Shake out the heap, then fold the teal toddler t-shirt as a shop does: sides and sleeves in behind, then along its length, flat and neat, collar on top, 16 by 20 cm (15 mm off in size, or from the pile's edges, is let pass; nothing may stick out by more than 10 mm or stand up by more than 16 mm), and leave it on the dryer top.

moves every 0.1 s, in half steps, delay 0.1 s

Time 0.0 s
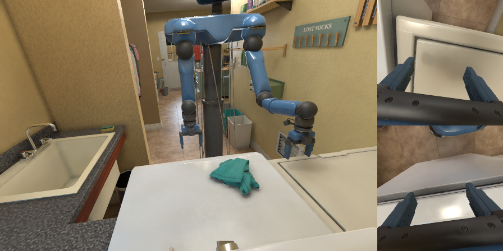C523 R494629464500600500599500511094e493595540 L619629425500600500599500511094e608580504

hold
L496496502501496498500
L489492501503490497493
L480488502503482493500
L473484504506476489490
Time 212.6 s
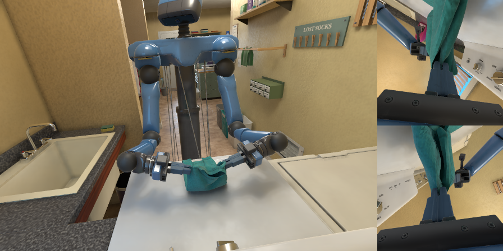C523 R493605380598522496511466593003e440612460 L524605383406522473533533412003e560612474

R506520467531510512500 L503520467535492495500
R504520470530512517500 L502522468533490491500
R504522473528514520500 L504522470532488489500
R506524474528512520500 L504522473533488488500
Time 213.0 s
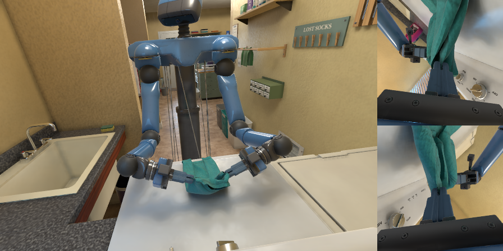C523 R495610373594532495523447581003e441608454 L525610376409532475540553425003e561607467

R504524475528512520500 L503524474533488488500
R504524475528514520500 L502524476531488487500
R503524477528512520500 L502524476530488488500
R503522477528512520500 L503522477532488489500
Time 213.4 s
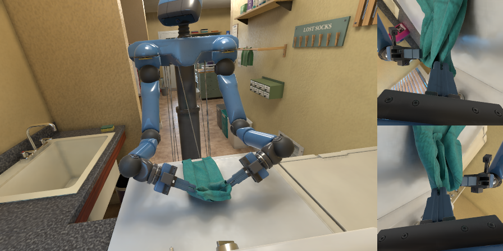C523 R496616367588547495539435566003e443604449 L525615370415547476551565444003e560603460

R503522477528514520500 L503522477531488487500
R505524478527514521500 L500522477531488484500
R505522478522516523500 L502522476528486484500
R503520477521516525500 L503522477525484482500
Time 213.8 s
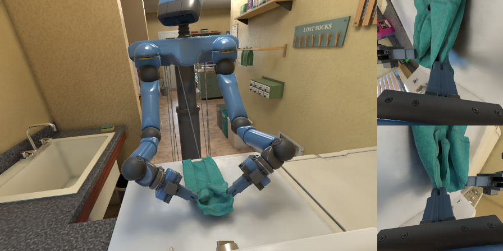C523 R497621362580560498554430547003e445598442 L526620364422560482562570465003e559597453

R503520477521518525500 L502520478526484480500
R505520478521518525500 L500518477526484480500
R503520480520516526500 L502520476525486479500
R503520480518516525500 L500520477525486479500
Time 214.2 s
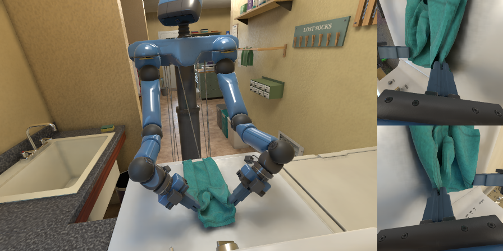C523 R497626357567574500571435527003e449591436 L526625359434574487575565487003e557590446

R503520480516516528500 L502520478522486476500
R505518481511512532500 L501518480517488473500
R504514483506508528500 L503514484511490473500
R502510488504506521500 L500508490508494481500
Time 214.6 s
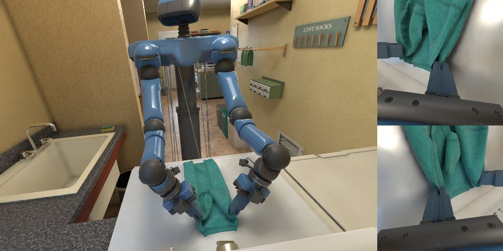C523 R498630352551586503586449511003e455581429 L526630354449586494586551504003e553578438

L499504494503498490500
R501500498499500504500
hold
R502498501500500500500 L502498501
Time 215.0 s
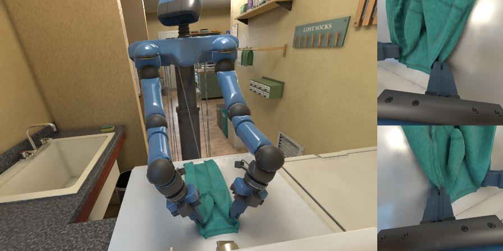C523 R499632350542591504590458508003e458577427 L526631353458590496590543508003e550573435

hold
hold
hold
R496500499500500497500 L502500501499498504500
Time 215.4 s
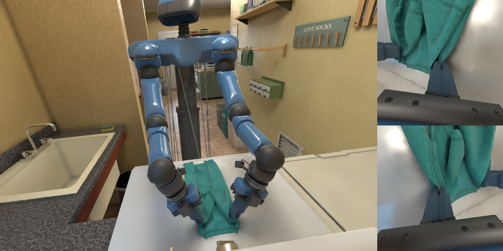C523 R499632351542591504590458508003e458577427 L526631353458590496590543508003e550573435

R493500499501502493500 L502500501497498513500
R492500501502502488500 L504500501497498520500
R489500501500502484500 L506502502493496525500
R487502500500502484500 L507502503492496527500
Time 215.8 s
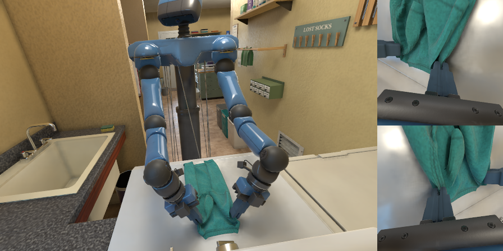C523 R498632350547588504588453508003e456578427 L527631353450586494586550508003e553575436

R487502500500502484500 L507500503493496528500
R487500500500502484500 L509498502493496528500
R489502501500502484500 L507500503494496526500
R487502500500502484500 L506500502494496526500
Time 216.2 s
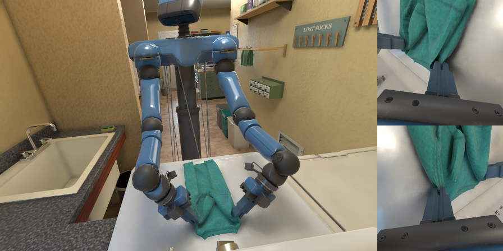C523 R495632350557582503582443507003e451581428 L528631353434574487574567507003e558580440

R487500500500502484500 L507500501493498525500
R492500501502502488500 L507500501494498521500
R494500501501502493500 L506498502496498515500
hold
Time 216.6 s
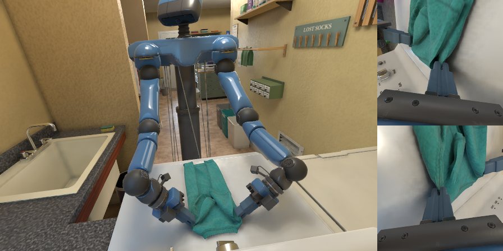C523 R492633350565576502576435506003e448582429 L530632353422560483560580506003e562581441

R499500502500500497500
L499500502499500502500
hold
L500500500
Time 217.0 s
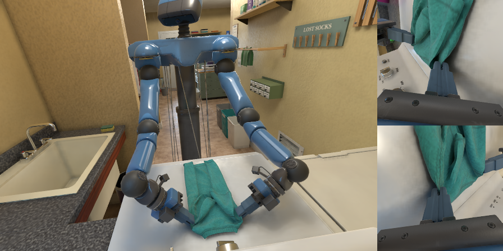C523 R492633350567574501574433506003e447583429 L530632354420557482557582505003e563582441

L500498500
hold
R500498500
R500498500500500500510
R500500500500500500507
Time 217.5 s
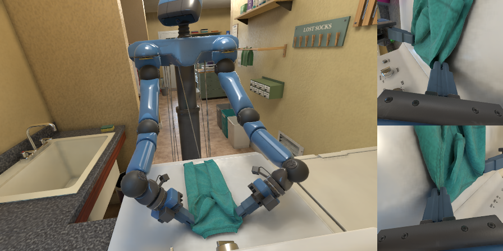C523 R492633350567574501574433506003e447583429 L530632354420557482557582505003e563582441

R499502502500500500517
hold
hold
hold
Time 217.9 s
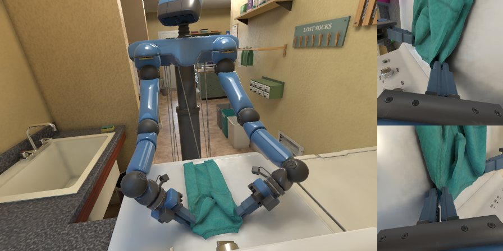C523 R492633350567574501574433506010e447583429 L530632354420557482557582505003e563582441

hold
R500500500
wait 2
R500498500
R490490500
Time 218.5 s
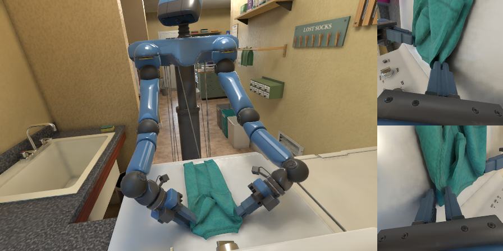C523 R492633350567574501574433506020e447583429 L530632354420557482557582505003e563582441

R477478500
R479470501501506506500
R489466507501512511503
R503466515503516515500
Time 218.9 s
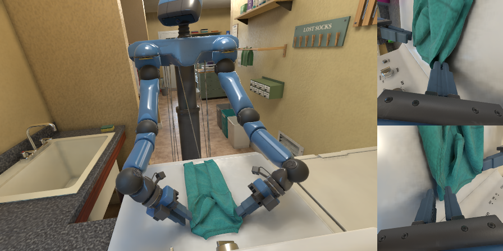C523 R488629350566576500575435504020e446584430 L530632353420557482557582505003e563582441

R512470520503518518505
R520472526502520520500
R525476530502522520500
R525484533504522521500
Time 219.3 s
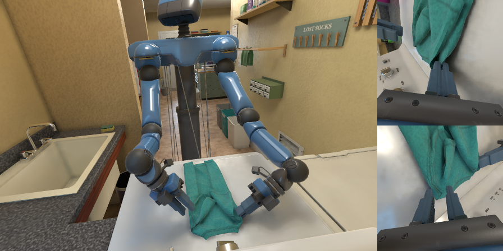C523 R490622354555584494583445492025e450591436 L530632354420557482557582505003e563582441

R525492533504522521503
R527498534501522521500
R530502537501522521500
R533504539504522521500
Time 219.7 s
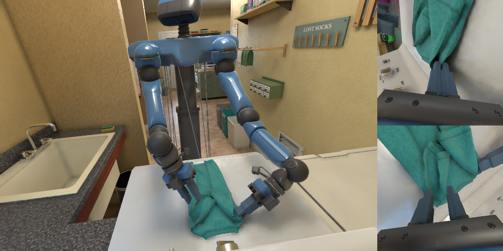C523 R496620361539591487588459476028e457596442 L530632354420557482557582505003e563582441

R536506539504520521500
R529506534502516517500
R523506526501512511503
R512504514502508507500
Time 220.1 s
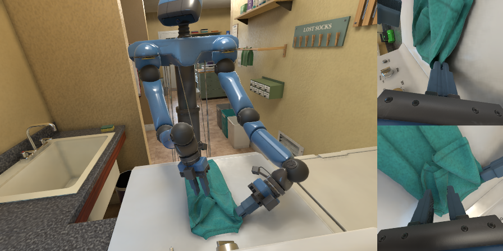C523 R503621369522596484588473462028e464599446 L530632354420557482557582505003e563582441

hold
R500498500
hold
hold
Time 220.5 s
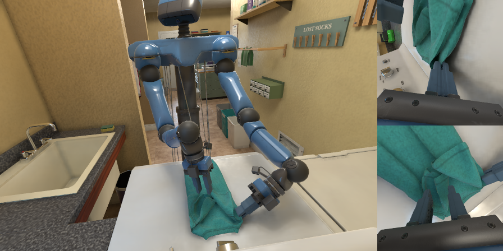C523 R505622371519597484588476459031e466599447 L530632354420557482557582505003e563582441

hold
R500512500507500508500
R500528500514500514500
R501532498517500517500
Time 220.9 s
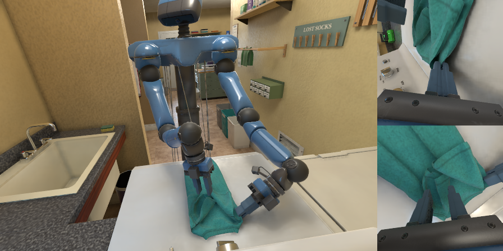C523 R505624371515598488589481458031e466598447 L530632354420557482557582505003e563582441

R500532497515500517500
R500532500510500510500
R500530503
R499520502
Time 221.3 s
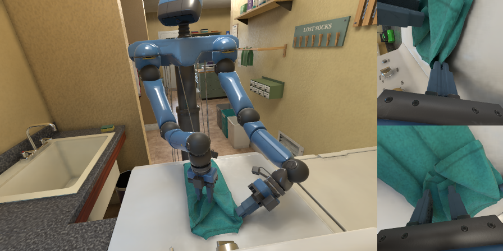C523 R505631371506600498590493457031e470593443 L530632353420557482557582505003e563582441

R499514502497500500497
R500508500
R500502500500500500500
hold
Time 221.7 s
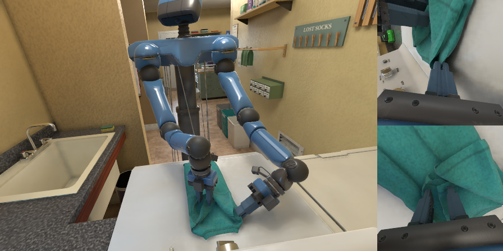C523 R505634371506600497590493457028e469594444 L530632354420557482557582505003e563582441

R500500500500500500496
hold
hold
R500498500
R503498500500500500494
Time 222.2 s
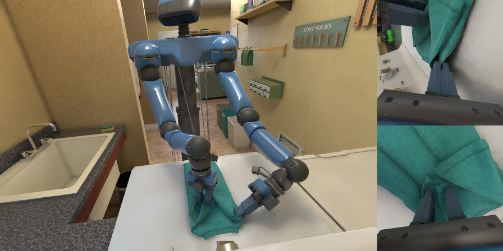C523 R505634371506600497590493457024e469594444 L530632354420557482557582505003e563582441

hold
R504500498500500500494
R505500497500500497500
R507498498498500496496
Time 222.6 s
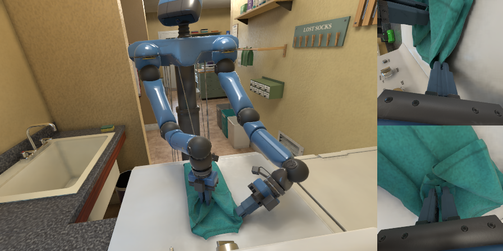C523 R506634370506600497590493457012e470593443 L530632354420557482557582505003e563582441

R507498498498500496500
R507500498498500496495
R507500498498500496500
R506498499498500496500
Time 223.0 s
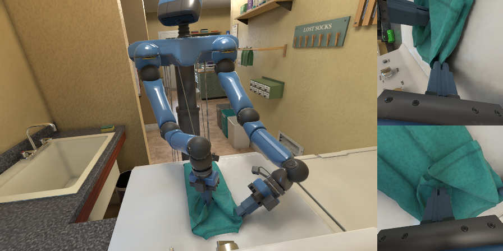C523 R507634369509599496590490457002e470593443 L530632354420557482557582505003e563582441

R503498500498500496500
R501500498498500496500
hold
hold
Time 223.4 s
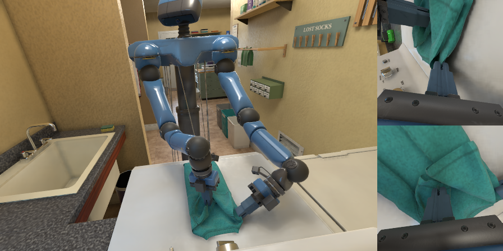C523 R508634369512599494589487457002e469594444 L530632354420557482557582505003e563582441

hold
R494486501498494499500
R489472501500488497500
R480466502501484496500
R473466502501478493500
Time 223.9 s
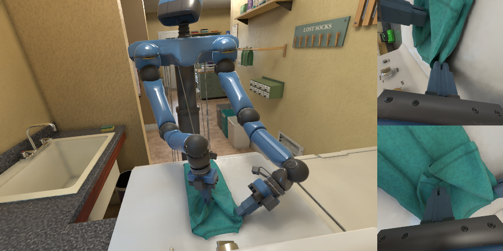C523 R507631369513599494591485461002e468594443 L530632354420557482557582505003e563582441

R465472502499474492500
R462480503499470492500
R459488503501468493500
R456492503501470493500
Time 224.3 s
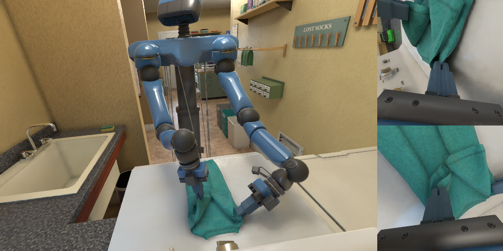C523 R500625370520598497596480479002e463595443 L530632354420557482557582505003e563582441

R456496503500470490500
R459502506500468490500
R461512507499468492500
R463520508499470492500
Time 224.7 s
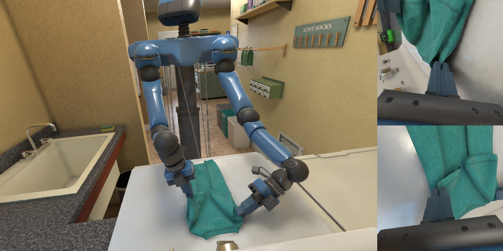C523 R490624371527596503596473502002e457596442 L530632354420557482557582505003e563582441

R464524510501470493500
R470528509501472493500
R478528508499480494500
R488524506500486497500
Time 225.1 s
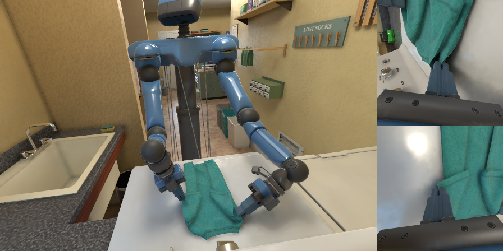C523 R483630372531595509592467523002e452598443 L530632354420557482557582505003e563582441

R495512503
hold
hold
R500498500
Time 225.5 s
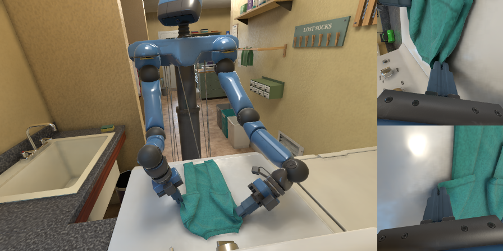C523 R481633373532594511590466529002e451599443 L530632354420557482557582505003e563582441

hold
hold
R500502500496500499510
R500504500491500498522
R499504502491500498500
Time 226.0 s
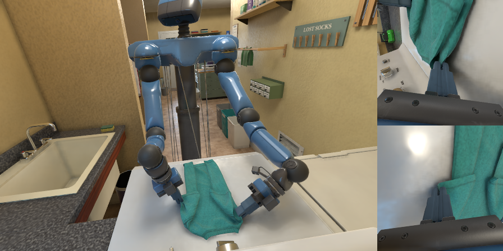C523 R481633373532594509589467530002e451599444 L530632353420557482557582505003e563582441

R499502502491498498500
R500498500493498499500
R500496500493500499500
R497480500488500498500
